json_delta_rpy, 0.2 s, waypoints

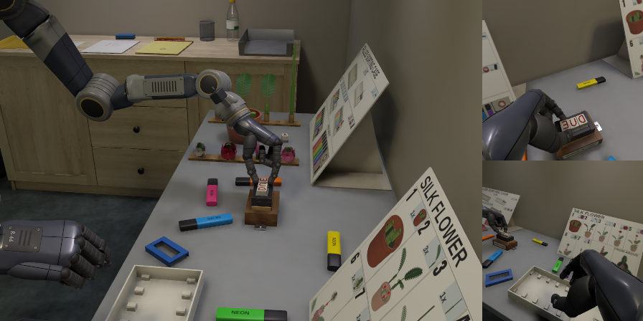R 436 -270 142, 22 50 -84, 95 8 29, 18, tips 15 24 124, 15 70 126, 7 44 74, -10 40 66, -22 39 60. L 646 137 78, 4 -43 -90, -100 -1 -4, 7, tips 15 -31 124, 15 -63 125, 7 -45 62, -10 -43 56, -22 -41 51. Base. Camera 716 -769 558, -12 89 -43, 99 13 0

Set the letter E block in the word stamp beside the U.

{"right": {"position": {"x": -0.3, "y": 0.3, "z": 0.2}, "thumb": {"thumb_x": -0.1, "thumb_y": 0.1, "thumb_z": 0.0}, "index": {"index_x": -0.8, "index_y": -0.2, "index_z": -0.1}, "middle": {"middle_x": 0.0, "middle_y": 0.1, "middle_z": 0.2}, "ring": {"ring_x": -0.1, "ring_y": -0.1, "ring_z": -0.3}, "little": {"little_x": 0.3, "little_y": 0.3, "little_z": -0.4}}, "left": {"position": {"x": -0.1, "y": 0.1, "z": -0.5}, "grip": 0.10, "thumb": {"thumb_x": 0.0, "thumb_y": 2.0, "thumb_z": 0.0}, "index": {"index_x": 0.0, "index_y": -2.0, "index_z": 0.0}, "middle": {"middle_x": -0.1, "middle_y": -0.1, "middle_z": 0.0}, "ring": {"ring_x": -0.3, "ring_y": 0.5, "ring_z": 0.0}, "little": {"little_x": 0.4, "little_y": 0.0, "little_z": 0.0}}, "base": {"forward": 0.2, "left": 0.0, "turn_left": 0.0}}
